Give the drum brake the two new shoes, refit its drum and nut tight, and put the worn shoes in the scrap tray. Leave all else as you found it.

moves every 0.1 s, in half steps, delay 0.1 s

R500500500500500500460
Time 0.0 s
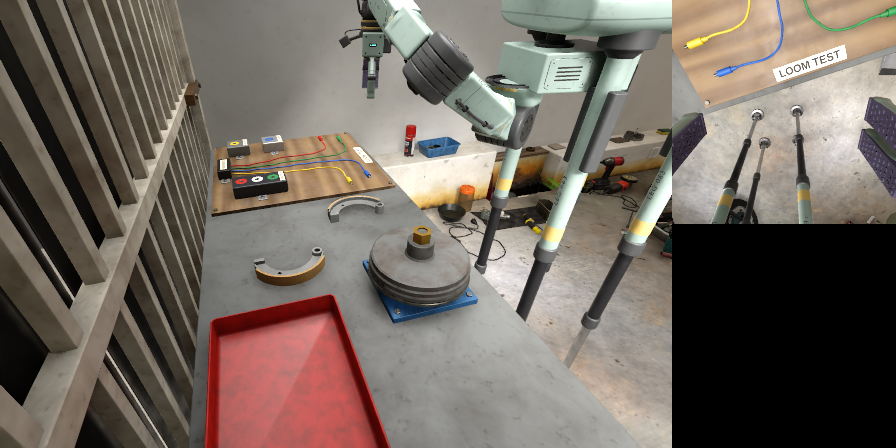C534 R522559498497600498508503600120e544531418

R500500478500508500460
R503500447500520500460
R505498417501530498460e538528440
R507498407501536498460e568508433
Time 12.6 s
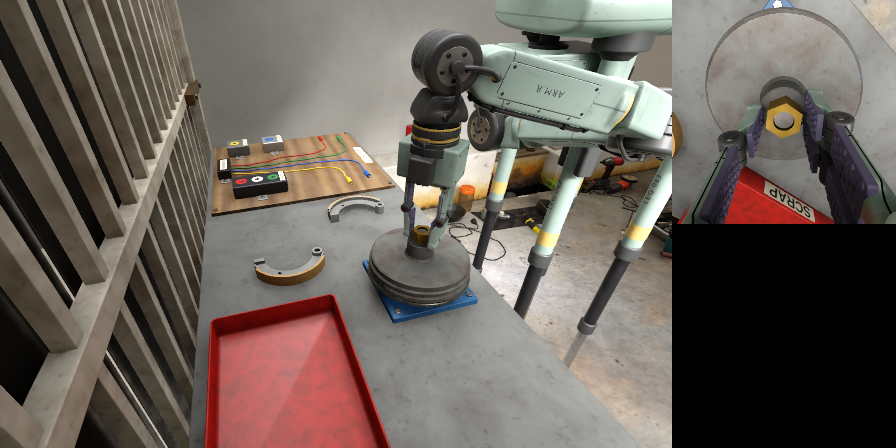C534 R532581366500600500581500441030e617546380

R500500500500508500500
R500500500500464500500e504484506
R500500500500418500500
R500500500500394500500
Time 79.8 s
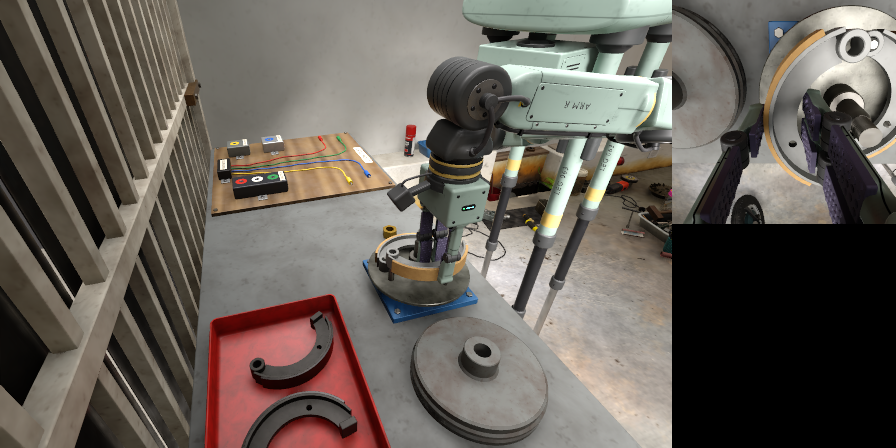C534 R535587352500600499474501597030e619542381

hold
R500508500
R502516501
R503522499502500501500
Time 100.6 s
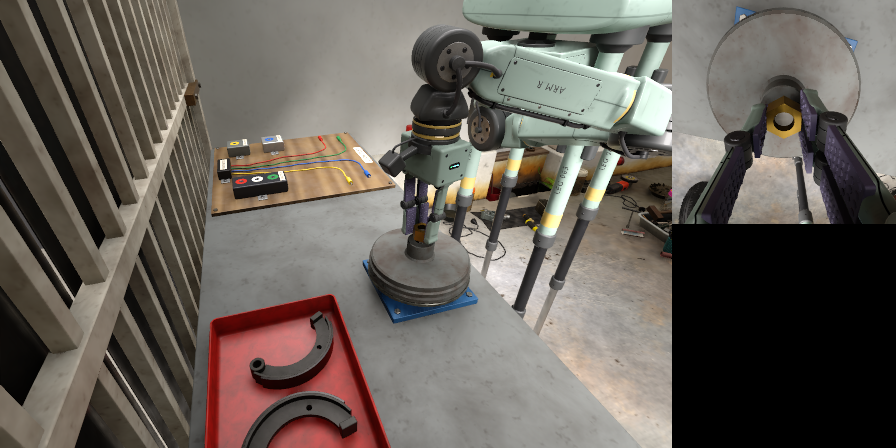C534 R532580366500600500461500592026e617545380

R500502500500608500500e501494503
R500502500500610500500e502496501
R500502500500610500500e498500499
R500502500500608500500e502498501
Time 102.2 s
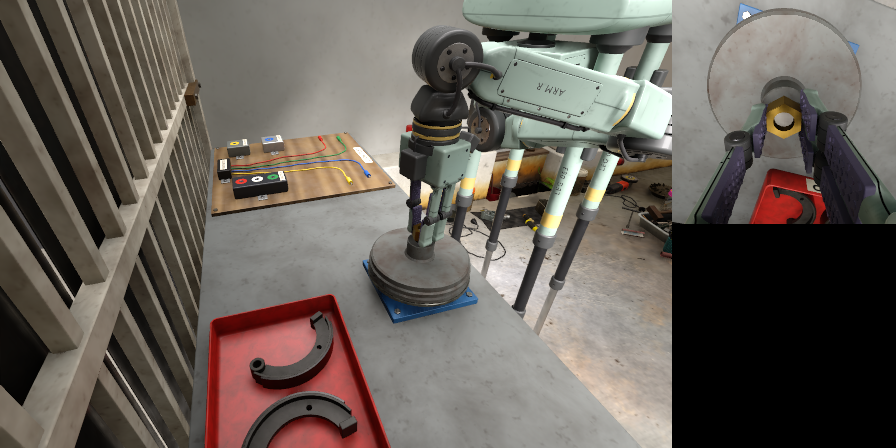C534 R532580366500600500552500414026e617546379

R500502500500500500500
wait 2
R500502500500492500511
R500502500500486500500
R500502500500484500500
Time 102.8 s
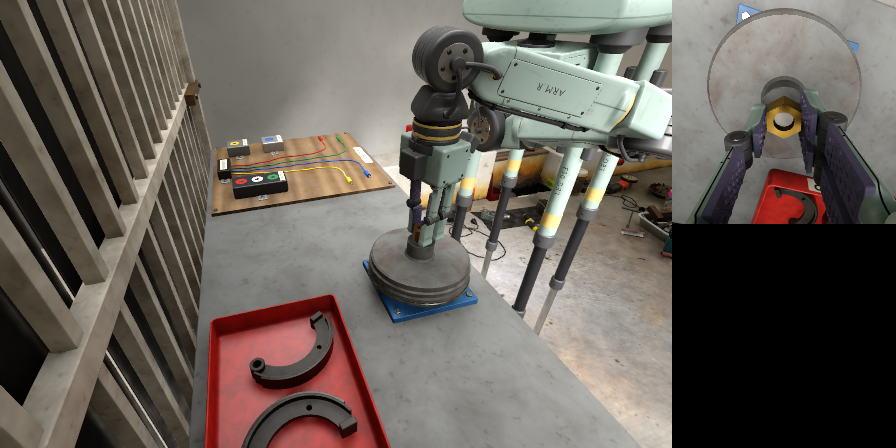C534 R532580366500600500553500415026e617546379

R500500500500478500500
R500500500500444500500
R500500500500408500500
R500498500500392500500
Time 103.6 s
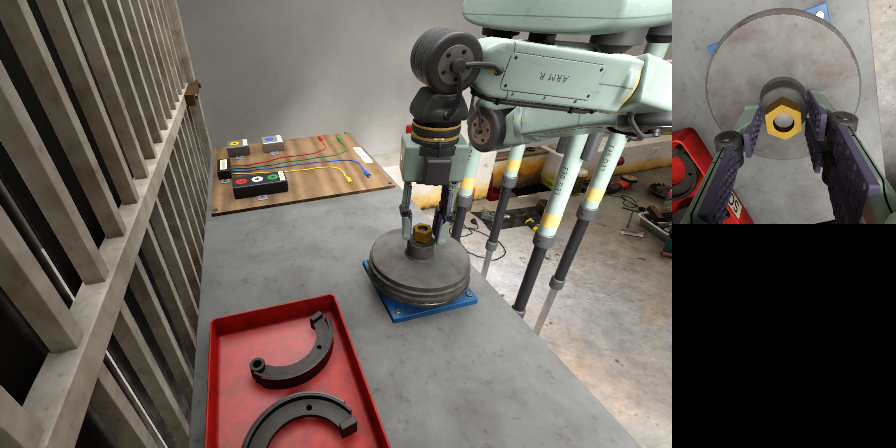C534 R532580366500600500600500494037e619536384

R500500500500386500500e500500500
R500500500500386500500e502500501
R500500500500388500500e498502499
R500500500500386500500e502498501
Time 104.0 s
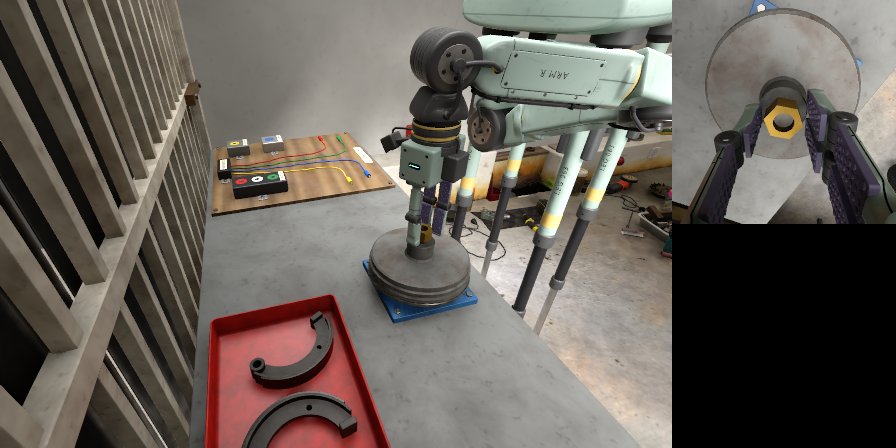C534 R532580366500600500572500569037e619535384

R500500500500386500500e501504498
R500498500498386499500e502500501
R500500500500388500500e500502500
R500500500500390500500e502498501
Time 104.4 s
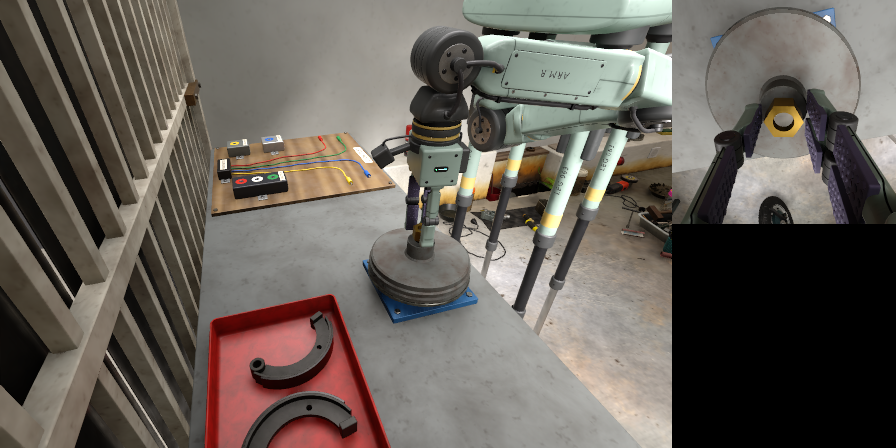C534 R532580366500600500485500599037e619535384

R500500500500386500500e502500501
R500500500500386500500e502498501
R500500500500388500500e500502500
R500500500500388500500e502498501
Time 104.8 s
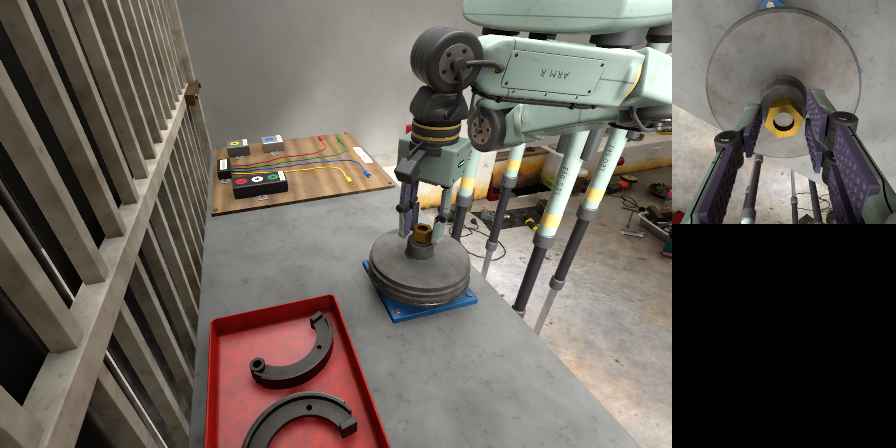C534 R532580366500600500417500556037e619535384

R500500500500390500500e500502500
R500498500500386500500e502498501
R500500500500386500500e500502500
R500500500500386500500e500498500
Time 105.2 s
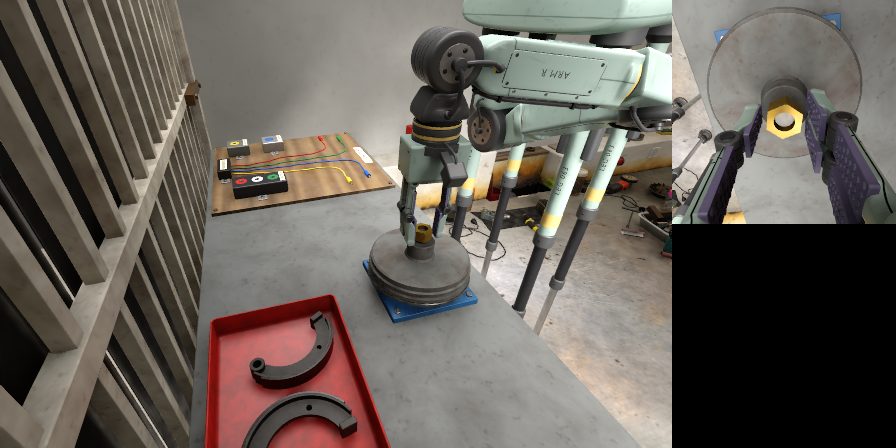C534 R532580366500600500403500477037e619535384

R500500500500392500463e499496502
R500500500500428500500
R500500500500462500500e499498502
R500500500500480500500
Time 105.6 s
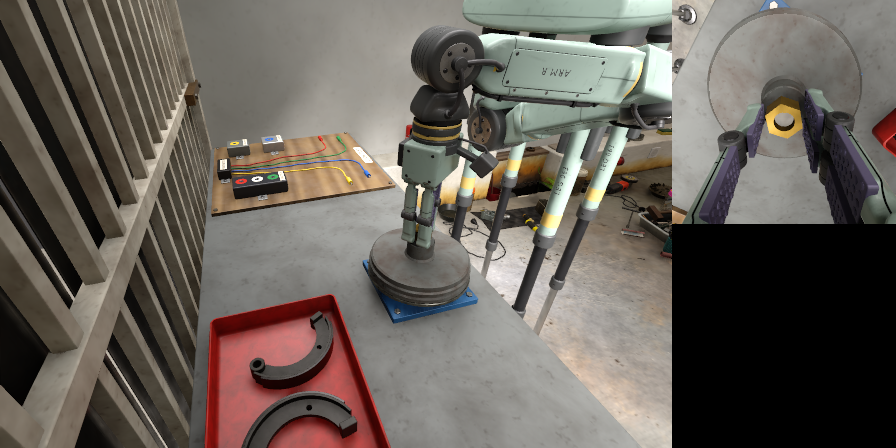C534 R532580366500600500442500419030e619534385

R500500500500494500500
R500500500500536500500
R500500500500582500500
R500500500500606500500
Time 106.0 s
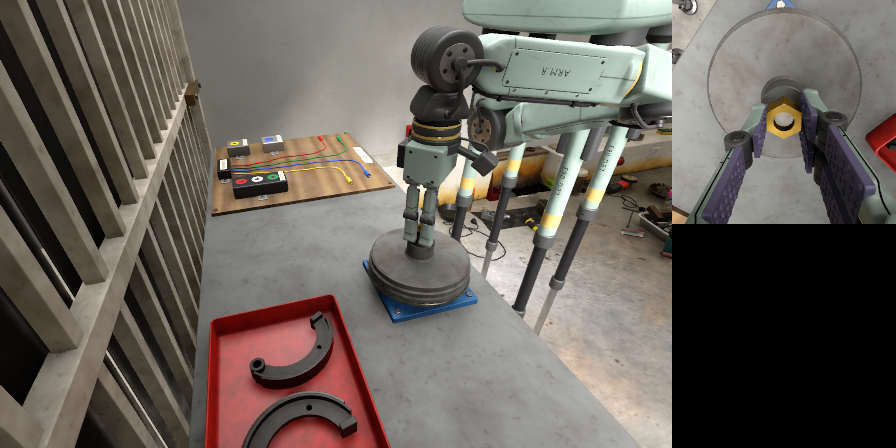C534 R532580366500600500441500420026e619535384

R500500500500610500500
R500500500500608500500
R500500500500608500500
R500500500500608500500e497506497
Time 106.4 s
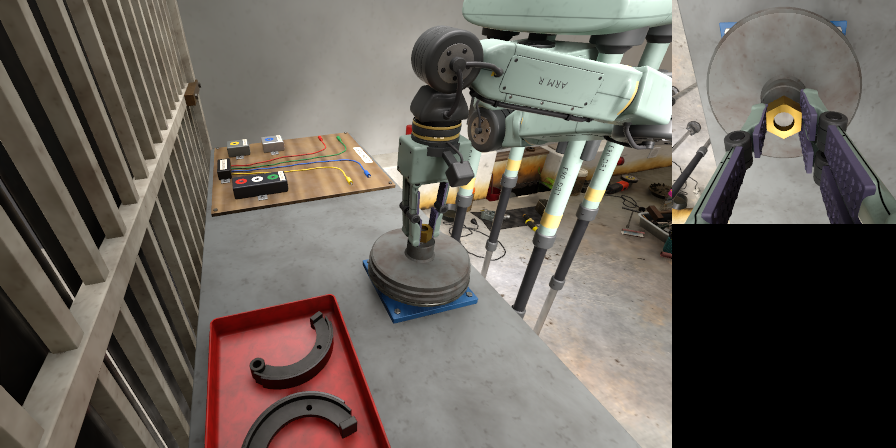C534 R532580366500600500403500476026e618542381

R500500500500610500500
R500500500500608500500e498500499
R500500500500608500500e500498500
R500500500500608500500e500502500
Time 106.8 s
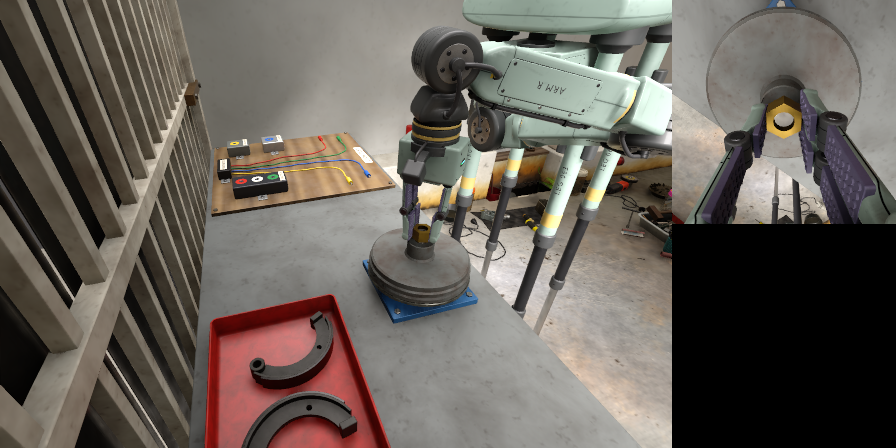C534 R532580366500600500415500553026e618544380

R500500500500608500500e501496503
R500500500500608500500
R500500500500608500500e502496501
R500500500500610500500
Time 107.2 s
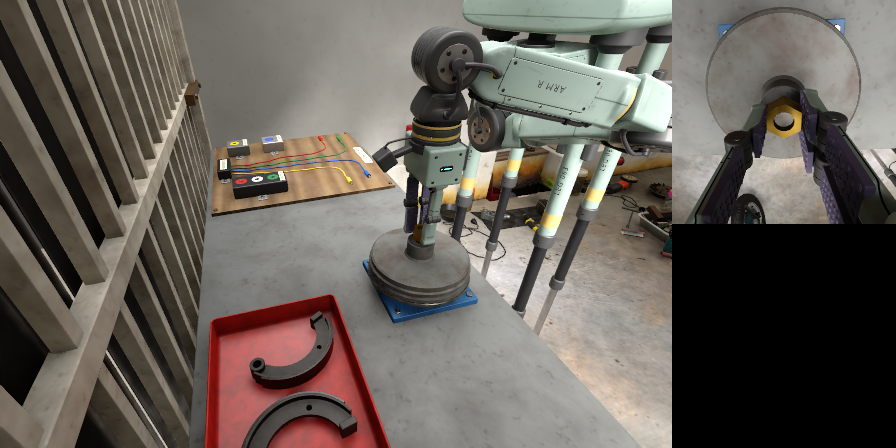C534 R532580366500600500489500599026e618544380

R500500500500608500500e499494502
R500500500500610500500e501494503
R500500500500610500500
R500500500500608500500e500500500
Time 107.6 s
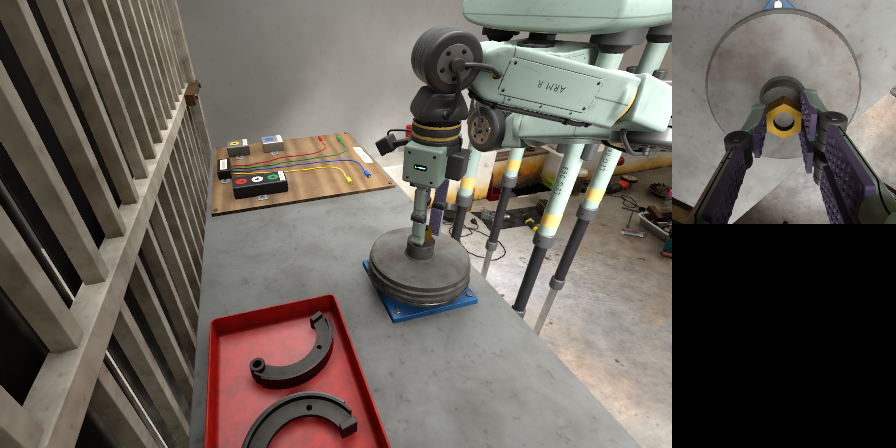C534 R532580366500600500557500583026e618544380

R500500500500610500500
R500500500500608500500e501494503
R500500500500610500500e503494503
R500500500500608500500e500500500
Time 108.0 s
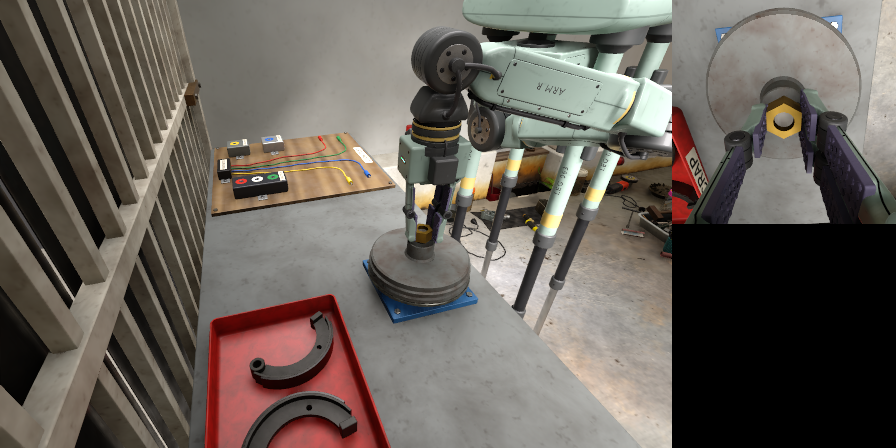C534 R532580366500600500600500506026e618544380

R500500500500610500500e502498501
R500500500500610500500
R500500500500602500500
R500500500500566500500
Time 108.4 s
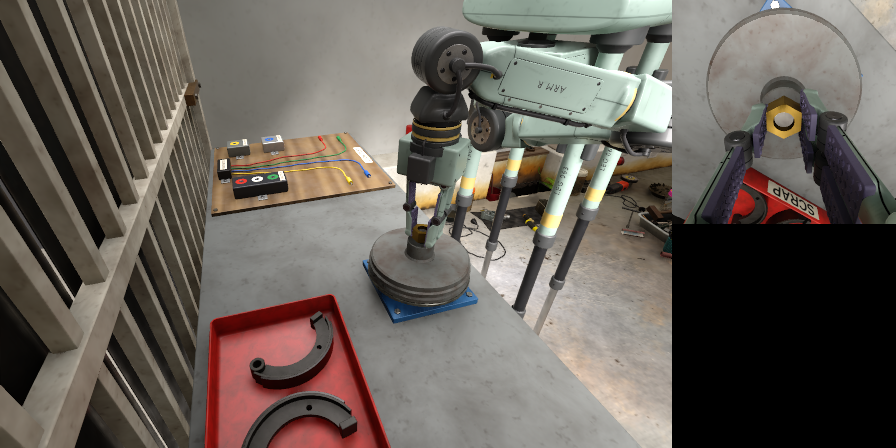C534 R532580366500600500580500440026e618545380

hold
hold
hold
R500500500500494500511
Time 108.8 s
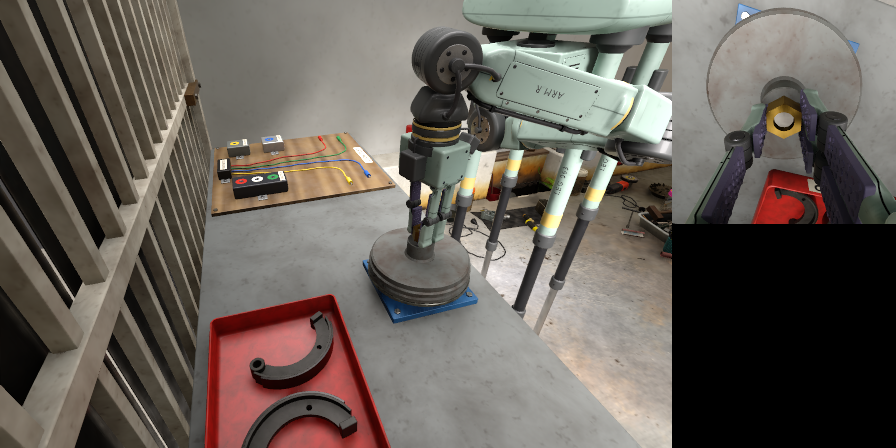C534 R532580366500600500552500414026e617547379

R500500500500488500500
R502500501500484500500
R502500501500476500500
R500500500500444500500e505476509
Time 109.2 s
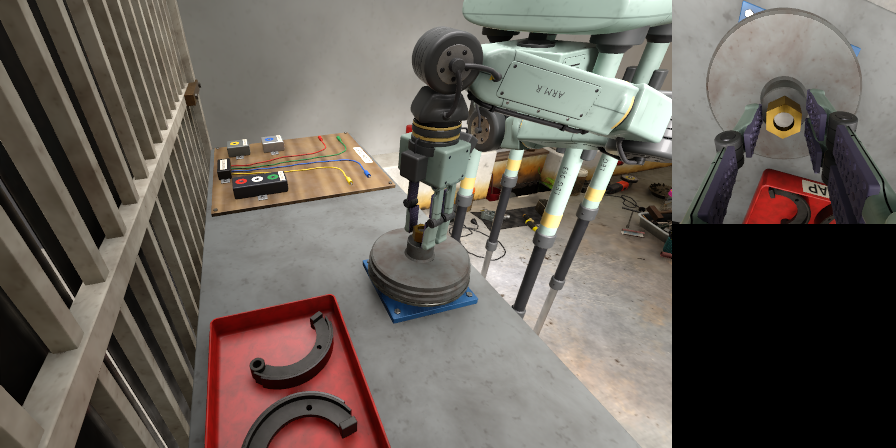C534 R532580366500600500558500418037e617547379

R500500500500408500500
R500500500500394500500
R500500500500388500500
R500498500500386500500
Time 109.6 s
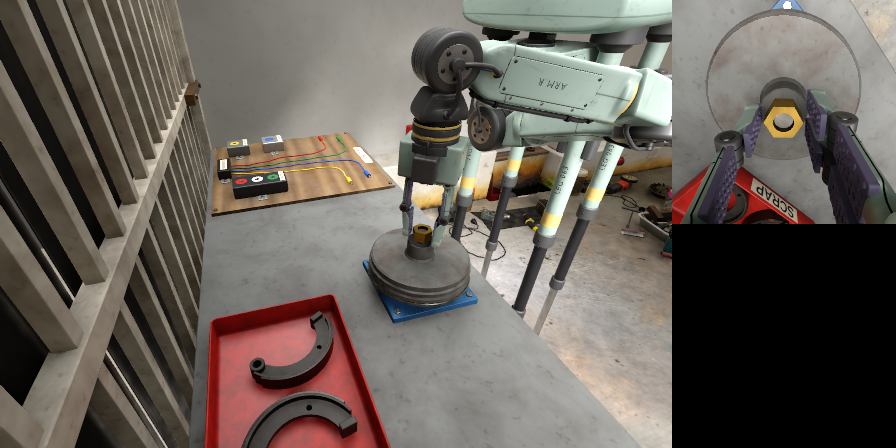C534 R532580366500600500593500462037e618541381

R500500500500388500500
R500500500499386502500e503486508
R501500498499386502500e503496503
R500500500500386500500e501504498
